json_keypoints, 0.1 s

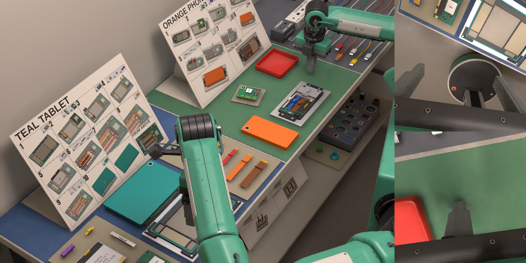R 433 -605 16, 1 0 -100, -97 26 -1, 0. L 511 246 227, 0 0 -100, 0 -100 0, 110. Base. Camera 137 1173 1318, 28 -70 -66, -94 -34 -4
{"right": {"points": [431.5, -604.9, 136.4, 442.4, -608.1, 16.6, 423.1, -602.9, 16.3]}, "left": {"points": [511.5, 245.2, 347.0, 511.4, 180.5, 226.9, 511.4, 310.5, 227.1]}, "base": [0.0, 0.0, 0.000]}

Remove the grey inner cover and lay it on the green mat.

{"right": {"points": [430.8, -604.4, 143.1, 441.7, -607.5, 23.2, 422.4, -602.3, 23.0]}, "left": {"points": [511.3, 245.5, 347.0, 511.3, 180.6, 226.9, 511.3, 310.6, 227.1]}, "base": [0.0, 0.2, 0.000]}
